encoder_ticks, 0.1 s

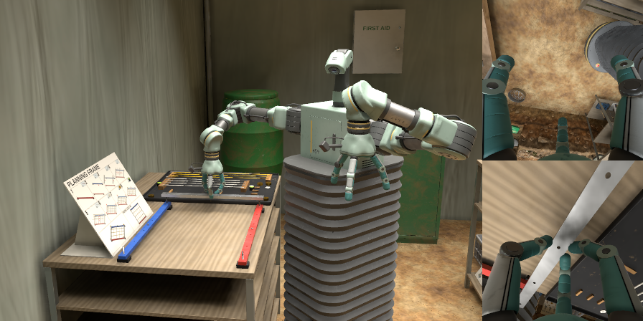R joints 96 86 -111 124 -124 88 -35, 334 -426 72, 4 4 -100, -67 -74 -6, 22, tips 0 -25 147, 11 12 143, -12 12 143. L joints 119 72 -91 107 -132 147 -110, 383 416 328, 0 0 -100, 0 -100 0, 142, tips 0 82 147, 71 -41 147, -71 -41 147. Torso joints 357. Base. Camera 1350 1298 743, -54 -80 -26, -83 56 -2
3137,3032,785,3458,639,3046,1647,22,0,-25,147,11,12,143,-12,12,143,3406,2865,1011,3270,547,3724,791,142,0,82,147,71,-41,147,-71,-41,147,357,0,0,2048

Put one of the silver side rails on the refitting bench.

3132,3029,782,3457,637,3041,1651,8,0,-11,141,7,2,139,-6,3,139,3406,2865,1011,3271,547,3724,791,142,0,82,147,71,-41,147,-71,-41,147,357,0,0,2048
